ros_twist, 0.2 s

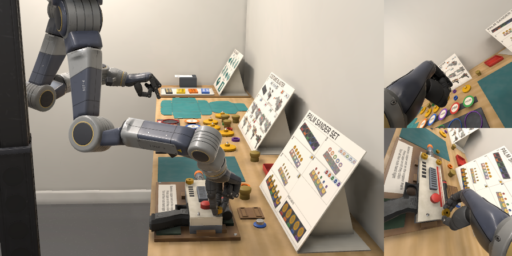R 394 -423 66, 0 -1 -100, 72 70 -1, 16, tips 15 31 124, 24 62 125, 6 62 125, -10 42 56, -22 42 50. L 408 275 221, 62 -16 -76, -74 20 -65, 0, tips 21 -44 80, 17 -48 124, 6 -44 74, -10 -40 66, -22 -39 59. Base. Camera -38 -1517 614, 30 91 -27, 95 -31 1

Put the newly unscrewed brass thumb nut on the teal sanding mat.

right_twist: {linear: {x: 0.003, y: 0.000, z: 0.005}, angular: {x: 0.03, y: -0.03, z: 2.27}}
right_gripper: {position: 0.001}
right_thumb: {thumb_x: 0.000, thumb_y: 0.000, thumb_z: 0.000}
right_index: {index_x: 0.000, index_y: 0.000, index_z: 0.000}
right_middle: {middle_x: 0.000, middle_y: 0.000, middle_z: 0.000}
right_ring: {ring_x: 0.000, ring_y: 0.000, ring_z: 0.000}
right_little: {little_x: 0.000, little_y: 0.000, little_z: 0.000}
left_twist: {linear: {x: 0.002, y: -0.001, z: 0.000}, angular: {x: 0.00, y: 0.00, z: 0.00}}
left_gripper: {position: 0.000}
left_thumb: {thumb_x: 0.000, thumb_y: 0.000, thumb_z: 0.000}
left_index: {index_x: 0.000, index_y: 0.000, index_z: 0.000}
left_middle: {middle_x: 0.000, middle_y: 0.000, middle_z: 0.000}
left_ring: {ring_x: 0.000, ring_y: 0.000, ring_z: 0.000}
left_little: {little_x: 0.000, little_y: 0.000, little_z: 0.000}
cmd_vel: {linear: {x: 0.000, y: 0.000}, angular: {z: 0.00}}
